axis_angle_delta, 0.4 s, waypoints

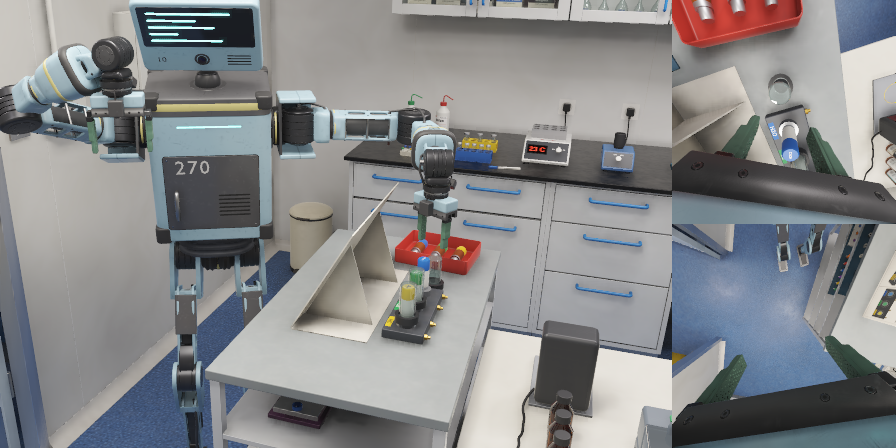R 389 -187 431, 0 0 -100, 0 100 0, 110. L 361 569 156, 0 0 -100, 84 54 0, 66. Base. Camera 1978 62 840, -92 14 -36, 15 99 1

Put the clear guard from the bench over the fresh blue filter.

right position: 0.0 0.0 0.0
left position: -3.0 2.0 -3.8; rotation: -0.30 0.95 -0.03 0.2
base: 0.0 0.0 0.0
